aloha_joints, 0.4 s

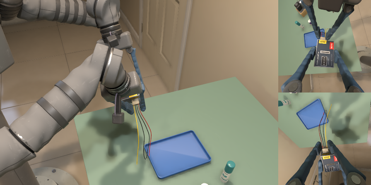R joints 80 5 -70 80 107 -96 -22, 561 159 221, 11 42 -90, -82 -47 -32, 20. L joints 49 50 -32 128 107 -119 -149, 509 214 240, 44 -26 -86, -84 -44 -30, 59. Camera 793 -335 807, -30 66 -69, 91 42 1
[0.850, 0.874, -0.553, 2.238, 1.876, -2.084, -2.598, 0.48, 1.388, 0.082, -1.229, 1.395, 1.870, -1.682, -0.386, 0.17]

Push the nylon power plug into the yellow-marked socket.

[0.845, 0.863, -0.551, 2.234, 1.864, -2.075, -2.609, 0.40, 1.394, 0.057, -1.234, 1.402, 1.873, -1.674, -0.363, 0.00]
